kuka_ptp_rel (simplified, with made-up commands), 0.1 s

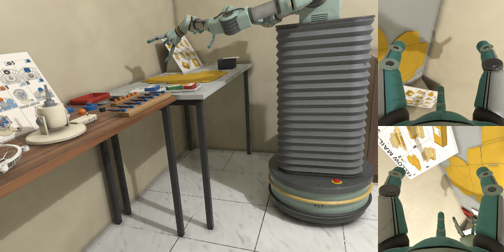R joints 71 45 -60 89 63 -71 -61, 733 -293 1001, 82 7 -57, -36 84 -41, 142, tips 0 -82 147, 71 41 147, -71 41 147. L joints 74 10 -59 48 42 -50 -80, 855 103 967, 87 -13 -48, 41 74 53, 142, tips 0 82 147, 71 -41 147, -71 -41 147. Torso joints 325. Base. Camera 65 1673 1029, 37 -88 -30, -93 -36 -10

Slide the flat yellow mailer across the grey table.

L: PTP_REL {A1 0.16, A2 0.05, A3 0.13, A4 -0.45, A5 1.52, A6 -0.91, A7 0.47}
